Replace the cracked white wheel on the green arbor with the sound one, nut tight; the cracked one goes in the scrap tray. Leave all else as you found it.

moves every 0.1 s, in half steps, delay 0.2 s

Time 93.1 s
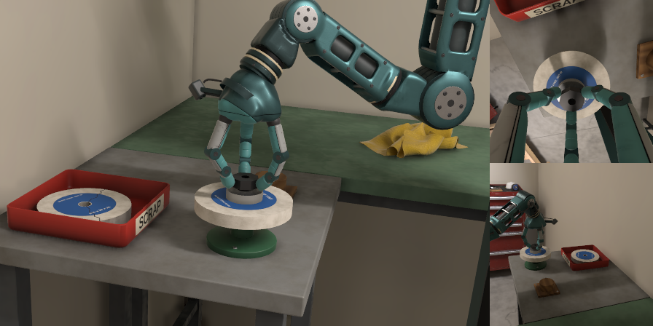C518 R505581482500600500585501553039t500472651i524514652m476514652e580550503

R500500500501426498500t500497501
R500502500500416500500m498501500
R498500499500414500500t500501501i498499500m503498500
R500500500500414500500t500507500i492496500m508495500
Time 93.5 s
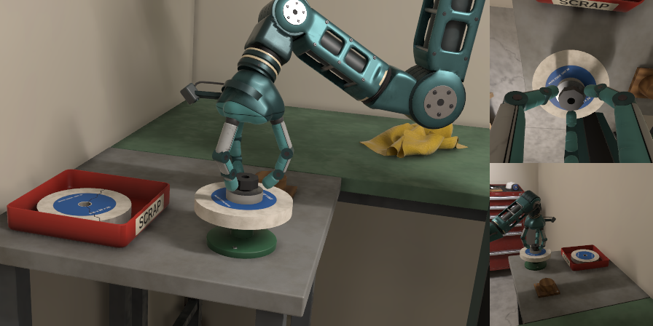C518 R506580482500600500557500582049t500468652i528516652m471517652e576550503

R499500502500420500500t500511500i490494500m510494500
R499500502498450499500t500505499i495497499m504497499
R498498499498480499500t500512495i486492493m515492493
Rt500522489i474485484m527485483
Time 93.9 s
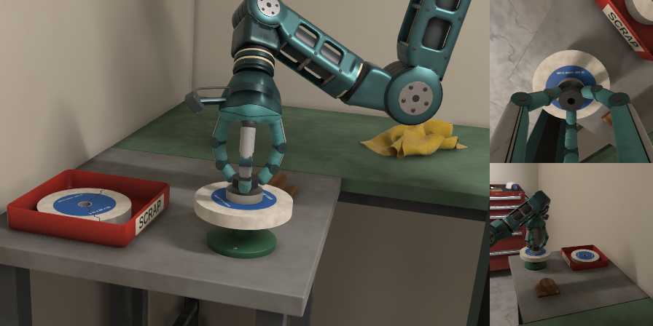C518 R506581482499600500501500600037t500473653i523513653m477513653e568549503

Rt500527486i469482479m532481478
R500498500500504500500t500526486
R501498498502514501500
R499498497502528501500m530482480
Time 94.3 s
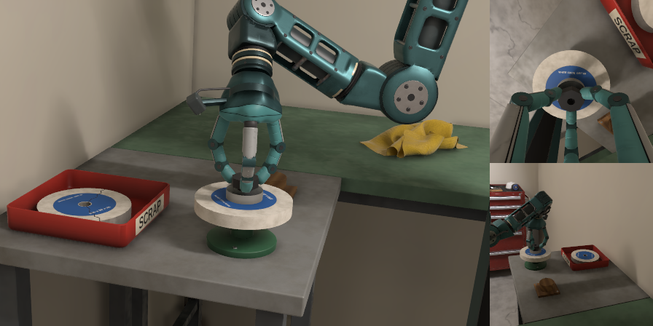C518 R506581482500600499497501600033t500475652i521512651m478513651e566549503

R500498500500546500500
R500498500500558500500
R498498499500564500500
R500498500500566500500
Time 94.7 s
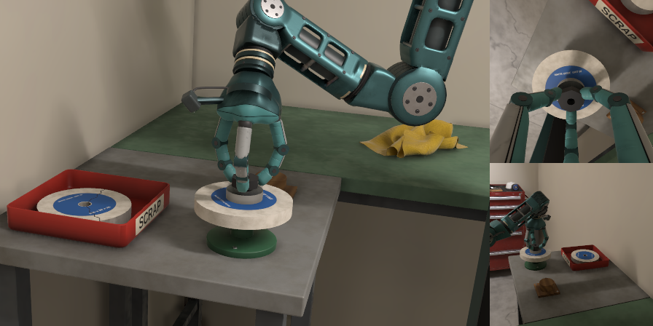C518 R506581482500600500522500597033t500475652i521512651m478512651e569549503

R500498500500566500500
R498498499502566501500
R498498499502566501500
R498498499499560502500
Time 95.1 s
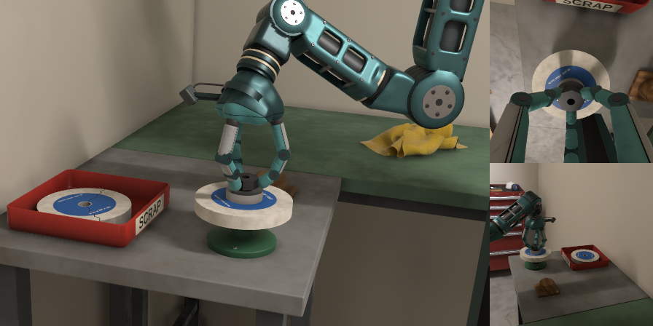C518 R506581482501600500565500576033t500475652i521512651m478513651e576550503

R498498499499538502500
R498496499500516500500
hold
hold
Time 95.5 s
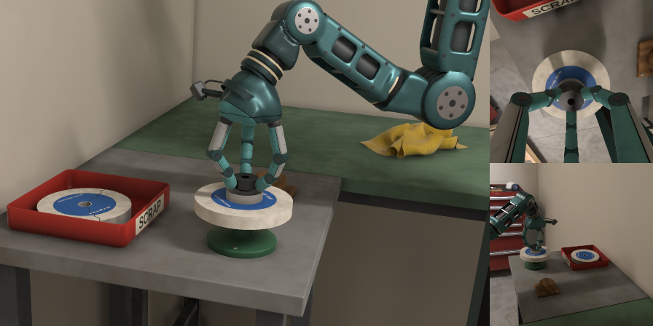C518 R506581482500600500586500550033t500475651i522512651m478513651e580550503

R499498502500462500500
R499498502500422500500
R500498500500404500500
R500498500500402500500
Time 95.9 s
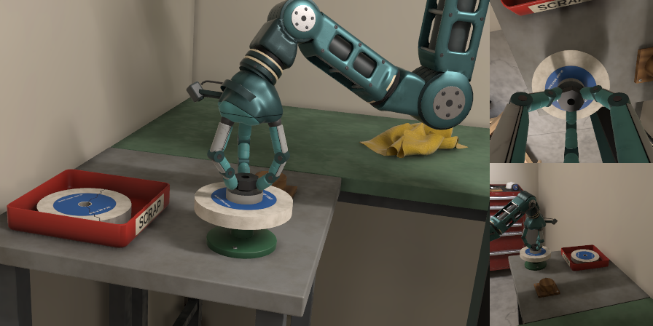C518 R506581482500600500576500565033t500475651i521512651m478512651e579550503

R498498499500400500500
R498498499500406500500
R498496499498440499500
R498496499498476499500
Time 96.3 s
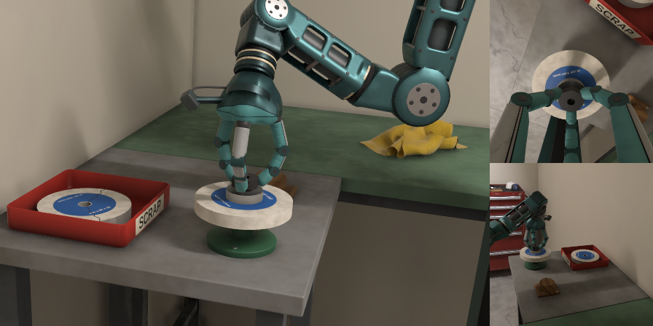C518 R506581482499600500508500600033t500475651i521512651m478512651e568549503

hold
hold
R501498498500502500500t500520491i477487487m524486486
R501498498500504500500t500507498i492495497m509495497
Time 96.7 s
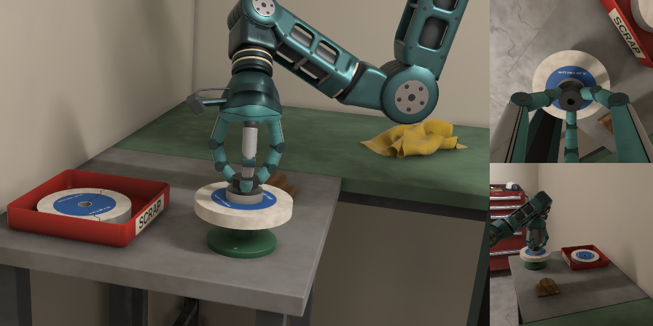C518 R506581482500600500498500600033t500475651i521512651m478512651e566549503

R500498500500504500500t500499500i501500500m499500500
R501498498500506500500t500499500
R501498498500512500500t500499499i501501499m499501499
R500500500501524498500t500498499i501501499m499501499
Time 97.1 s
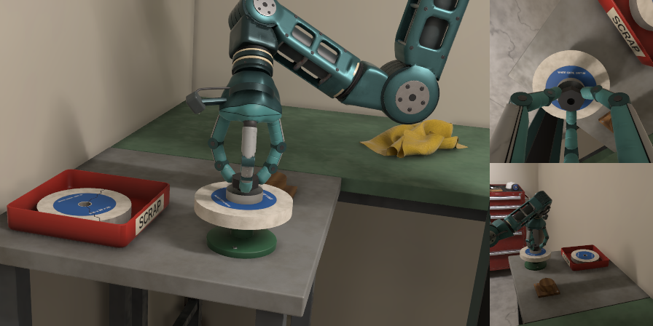C518 R506581482500600499500501600037t500473652i523513652m477513652e567549503

R500500500501550498500t500495500i504502500m497502500
R500500500500572500500t500494501i505503501m496502501
R503500499500584500500t500496501
R503500499500586500500t500502501i499499501m501499501
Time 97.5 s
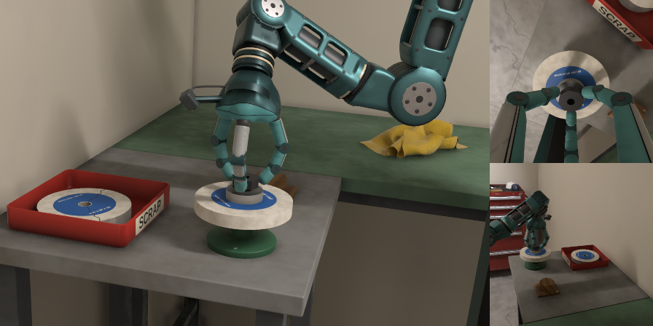C518 R505580482501600500527500596043t500469652i525515651m474515652e569549503

R502500501502586501500t500509500i493496500m508496500
R500500500502580501500t500512500i490494500m510494500
R498500499499552502500t500507498i491495497m510494497
Rt500516493i481489490m521488489
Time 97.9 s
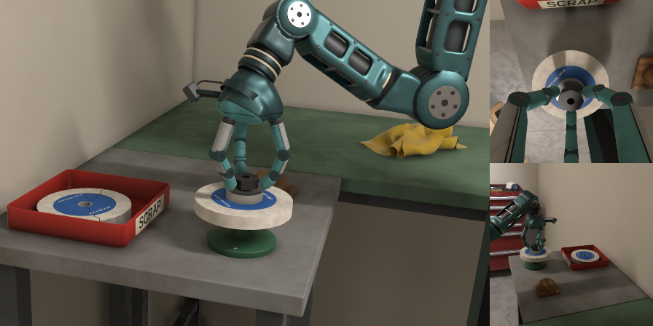C518 R506580482500600500579500562039t500472653i524514652m476514653e578550503

Rt500518490i477487486m524486485
Rt500517491m523487486
R499500502500498500500t500521489i473484483m527484482
R499498502500486500500t500523488i470483481m530483480
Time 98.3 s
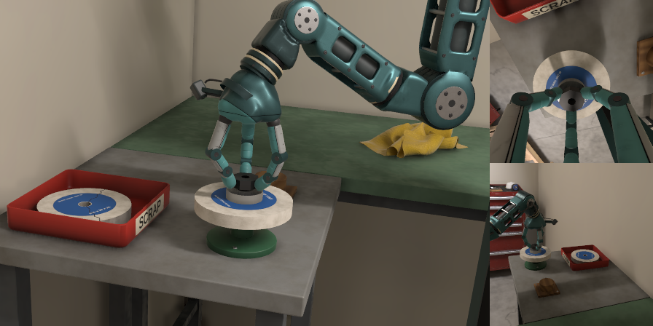C518 R506581482500600500587500549034t500475652i522513652m478513652e580550503

R499498502500474500500t500524487i469482479m531482479
R499498502500468500500
R499498502500466500500t500524488
R499498502500466500500
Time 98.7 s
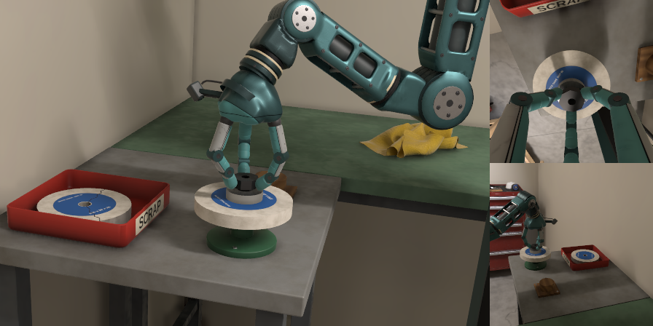C518 R506581482500600500581500559033t500475651i522513651m479512652e579550503

R499498502500462500500
R499498502500440500500
R499500502500416500500
R499500502500404500500
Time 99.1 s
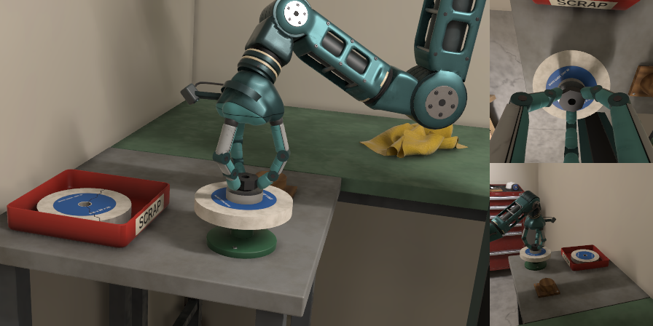C518 R506581482500600500556500583033t500475651i522513651m479512652e575550503

R499498502498406499500
R499498502498438499500
hold
hold
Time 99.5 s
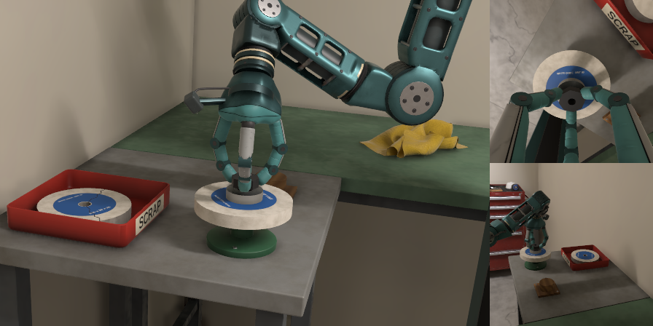C518 R506581482500600500502500600033t500475651i522513651m479512652e568549503

hold
Rt500512495i483490492m517491492
R497500501500502500500t500501500i499500500m501500500
R497500501500504500500t500499500i501500500m499500500
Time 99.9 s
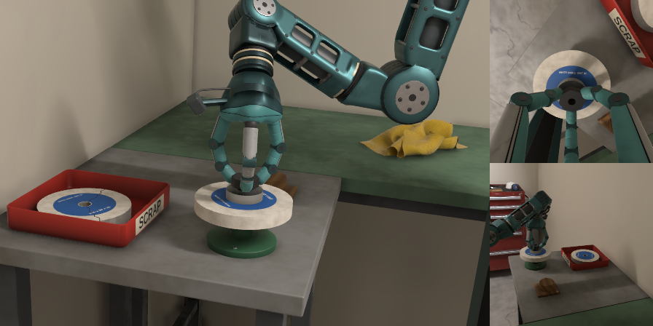C518 R506581482500600500498500600033t500475651i522513651m479512652e566549503

R499500502500506500500t500499500i501501500m499500500
R500500500500514500500t500499500i501501500m499501500
R500500500500524500500t500498500i502501500m498501500
R500500500500548500500t500495500i505503500m495503500
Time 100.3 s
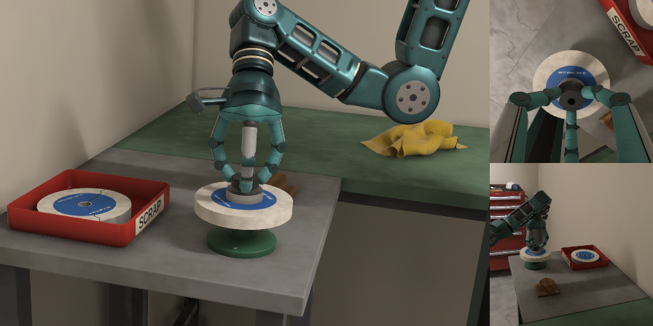C518 R506581482500600500504500600039t500472652i524514652m476514652e567549503

R500502500500574500500t500494500
R502500501500586500500
R502500501500586500500t500502500i498499500m503498500
R501500498500586500500t500510500i492495500m509495500
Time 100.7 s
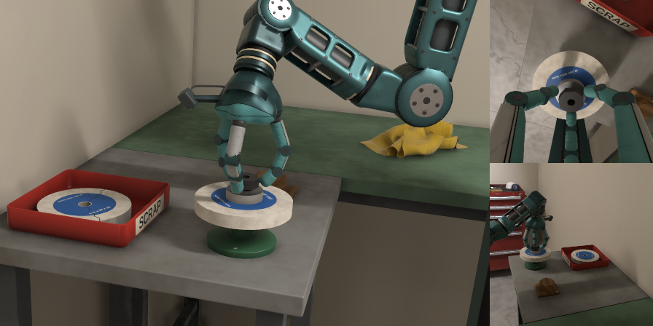C518 R505581482500600500542500591048t500467652i528516652m472516652e572549503

R501500498499580502500t500511500i491495500m510494500
R498500499499550502500t500509500i492495500m505497500
R500500500500520500500t500504498i495497498m506496497
Rt500514493i482490490m520489489
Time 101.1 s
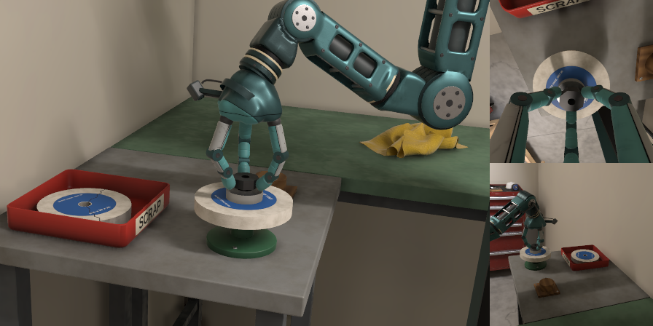C518 R506581482500600500585500552037t500473653i523513653m477513653e579550503

Rt500524487i471483481m531482480
R500500500500496500500t500527486i468481478m533481477
R502500501500488500500m533481477
R502498501500480500500
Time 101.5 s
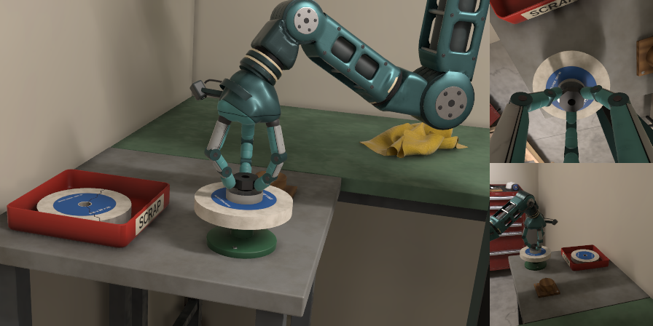C518 R505581482500600500587500549034t500475652i522513652m479512652e580550503

R502498501500476500500
R502500501500472500500
R502500501500462500500
R502498501500456500500
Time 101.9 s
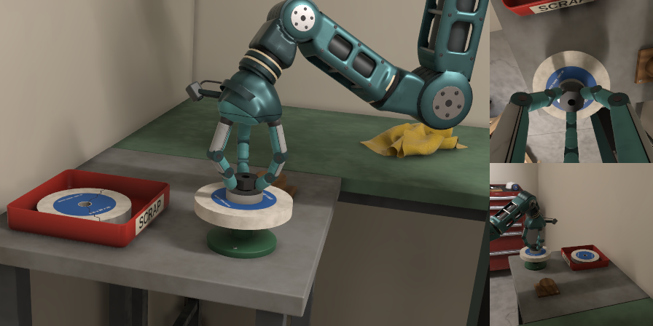C518 R505581482500600500579500561033t500475652i522513651m479512652e579550503

R500498500500470500500
hold
hold
hold
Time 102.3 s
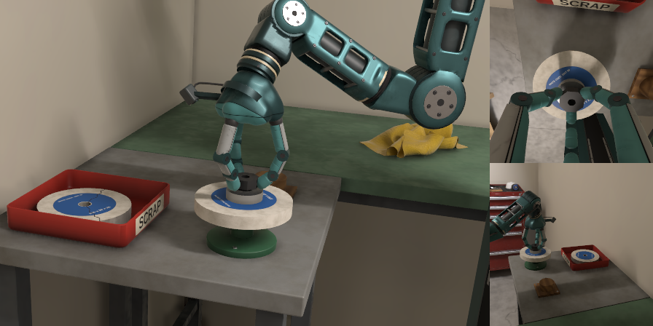C518 R505581482500600500563500578033t500475651i522512651m479512652e577550503

hold
R501498503
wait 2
Rt500514495i483490492m518489491
Rt500499500i499500500m501500500
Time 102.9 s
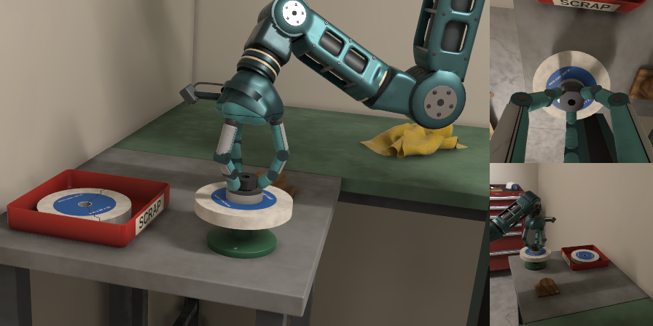C518 R505581482500600500563500578035t500474652i522513652m478513652e577550503

Ri501500500m499500500
Rt500499500i501501500m499501500
Rt500499499i501501499m499501499
Rt500498500i502501500m498501500
Rt500491500i508504500m491505500
Rt500485500i512507500m487507500
Rt500488500i512507500
Rm493504500
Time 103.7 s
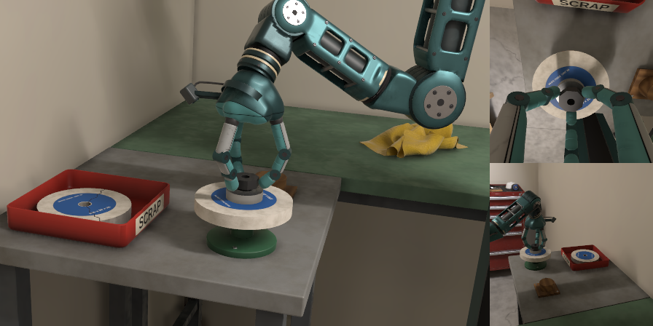C518 R506581482500600500563500578044t500469652i526515652m474515652e577550503

hold
hold
R500500500500496500500
R500500500500488500500
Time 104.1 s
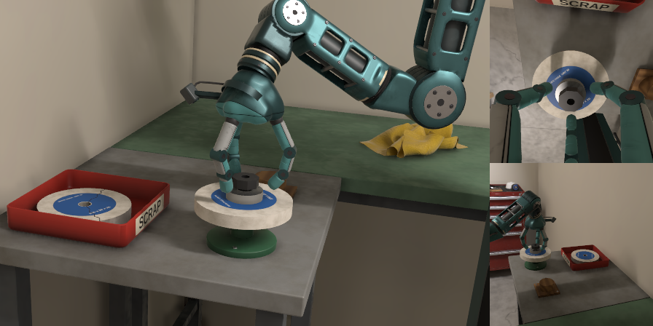C518 R506581482500600500563500578069t500457652i537522652m463521652e577550503

R500504500500486500500
R500514500
R500520500t500502500i498499500m503498499
R500520500t500505499i494496499m507496498
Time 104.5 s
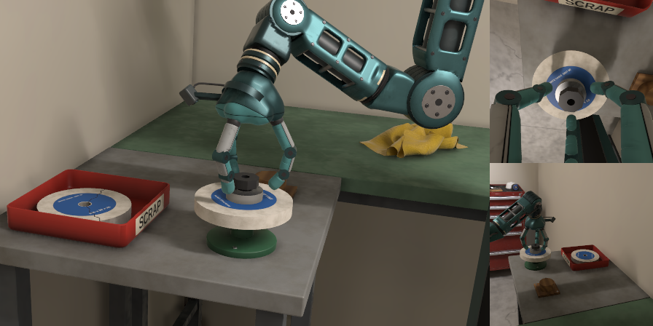C518 R506581482500600500557500582069t500457652i537522652m463521652e576550503

R500514500t500501500i498499500m502499500
R500506500i501501501m498501501
hold
hold
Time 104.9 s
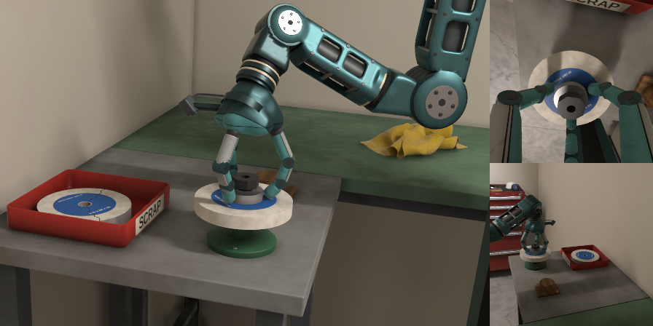C518 R506585482500600500557500582062t500460652i534520652m467519652e577550503

hold
Rt500504500i495497500m504497500
Ri495497500
Rt500504501
Rt500504501i496498500m504498500
Rt500503500i495497499m505497499
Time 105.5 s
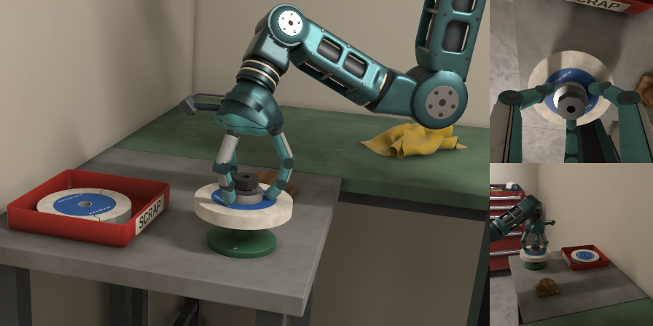C518 R506585482500600500557500582059t500462652i533519653m467519653e578550503

Rt500510497i486492496m514492496
Rt500505500i496498500m503498500
Rt500507498i493496498m507496498
Rt500517494i480488491m520489492
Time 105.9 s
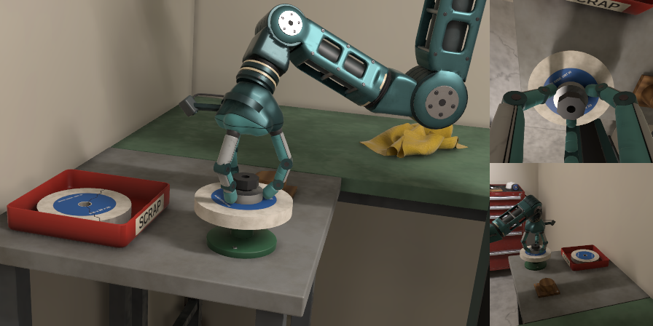C518 R506585482500600500557500582051t500465652i529517652m471516652e578550503

Rt500527488i469482482m531482483
Rt500524490i471483484m528484485
Rt500522492i473485487m526485487
Rt500521492i475485488m525486488
Ri475486488m524486488
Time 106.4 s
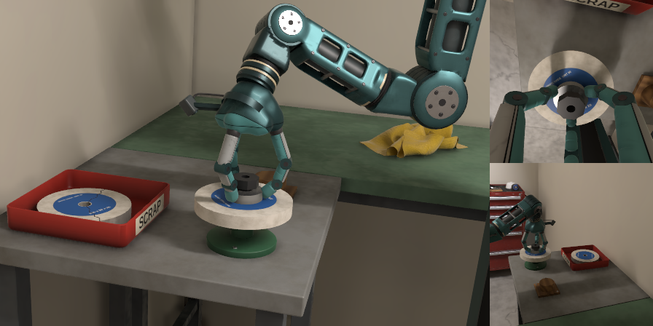C518 R506585482500600500557500582047t500467652i527516652m473516652e578550503

Rt500520492
hold
Ri476486489m523487489
R500500500
R500496500
hold
R500498500
R500500500t500510497i488493496m512493496
R500502500t500499500i499500500m501500500
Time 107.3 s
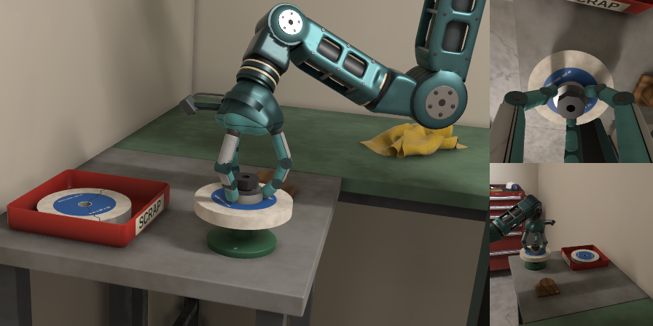C518 R506585482500600500557500582047t500467652i527516652m473516652e578550503

Ri501500500m499500500
R500502500t500499500i501501500m499501500
Rt500499500i501501500m499501500
Rt500498500i502501500m498501500
Rt500492500i507504500m492504500
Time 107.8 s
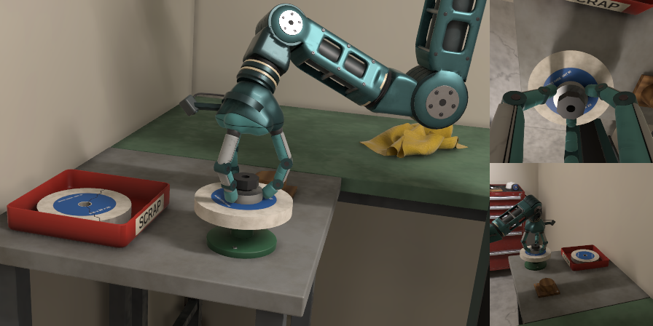C518 R506585482500600500557500582052t500465652i530517652m471517652e578550503

Rt500491500
Rt500495500
R500502500
hold
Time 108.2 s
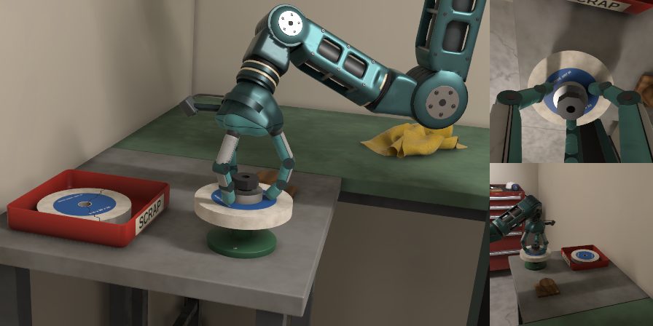C518 R506585482500600500557500582066t500457652i535520652m465520652e578550503

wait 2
Rt500505500i496498500m504498500
hold
R500498500i496498500m504498500
Rt500504500i496498500m504498500
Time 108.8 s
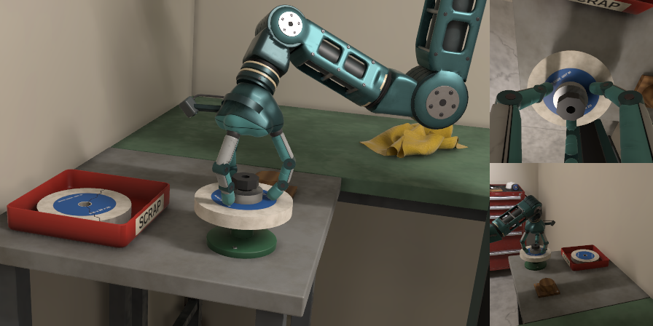C518 R506585482500600500557500582063t500461652i534520652m465520652e578550503

Rt500502500
Rt500511497i486492496m514492496
Rt500501500i498499500m502499500
Rt500509498i489494497m511494497
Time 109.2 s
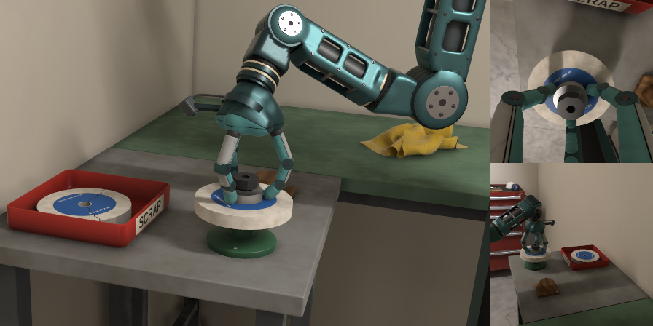C518 R506585482500600500557500582055t500464652i531518652m469518652e578550503

Rt500519493i477487489m522487490
Rt500528488i467481481m532482482
hold
Rt500525489i470482483m529483483
Rm529483484
Rt500525490
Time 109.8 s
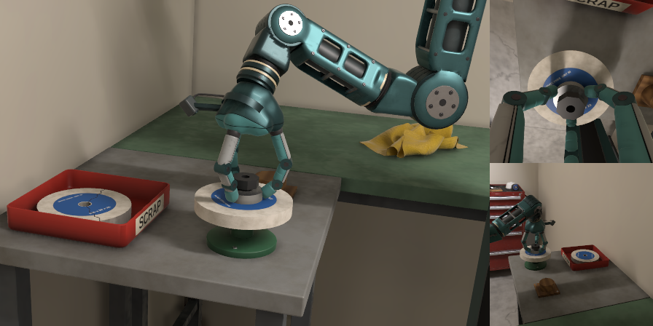C518 R506585482500600500557500582046t500467651i527516651m474515651e578550503

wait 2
R500498500
R502494501
R500496500
R500498500t500519493i477486489m522487489
R500500500t500507498i492495497m508495497
R502502501t500499500i501500500m499500500
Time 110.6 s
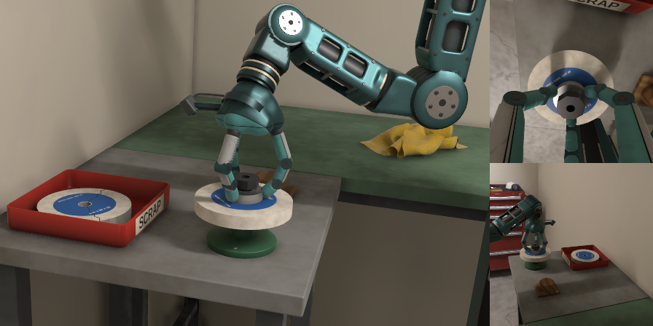C518 R506585482500600500557500582046t500467651i527516651m474515651e578550503

Rt500499500
R500502500t500499500i501501500m499501500
Rt500498500i501501500m499501500
Rt500494500i506503500m494504500
Rt500492500i508504500m492505500
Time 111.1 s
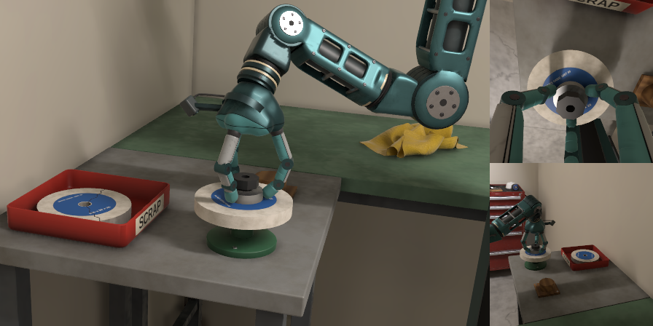C518 R506585482500600500557500582052t500465652i529517652m471517651e578550503

Rt500495501i506503501m493504501
hold
R498498499t500499501i502501501
R498494499
